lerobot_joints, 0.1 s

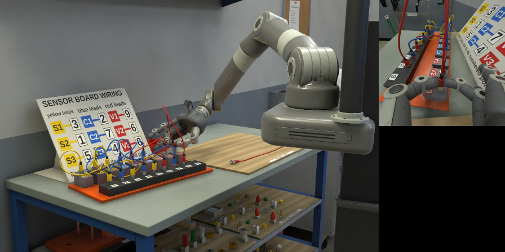R joints 60 69 24 80 8 82 -71, 583 -207 78, 26 83 -50, 95 -30 0, 7, tips 0 -18 158, 30 94 177, 0 13 161, -30 94 176. Torso joints 866. Base. Camera -159 1385 506, 38 -90 -20, -92 -39 1
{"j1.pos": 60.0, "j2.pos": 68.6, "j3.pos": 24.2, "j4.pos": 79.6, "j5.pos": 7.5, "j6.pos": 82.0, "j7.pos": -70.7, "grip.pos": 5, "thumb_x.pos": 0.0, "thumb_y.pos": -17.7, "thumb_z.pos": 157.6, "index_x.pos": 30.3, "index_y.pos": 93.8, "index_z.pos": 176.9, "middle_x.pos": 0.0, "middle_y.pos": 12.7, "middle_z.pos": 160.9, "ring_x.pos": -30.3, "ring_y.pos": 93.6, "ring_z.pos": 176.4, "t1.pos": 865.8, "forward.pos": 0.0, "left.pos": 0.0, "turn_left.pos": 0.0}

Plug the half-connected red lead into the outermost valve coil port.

{"j1.pos": 59.9, "j2.pos": 69.2, "j3.pos": 24.1, "j4.pos": 79.0, "j5.pos": 7.4, "j6.pos": 82.0, "j7.pos": -70.7, "grip.pos": 0, "thumb_x.pos": 0.0, "thumb_y.pos": -13.3, "thumb_z.pos": 155.4, "index_x.pos": 30.3, "index_y.pos": 94.4, "index_z.pos": 176.1, "middle_x.pos": 0.0, "middle_y.pos": 5.1, "middle_z.pos": 157.8, "ring_x.pos": -30.3, "ring_y.pos": 93.8, "ring_z.pos": 177.1, "t1.pos": 865.8, "forward.pos": 0.1, "left.pos": 0.0, "turn_left.pos": 0.0}
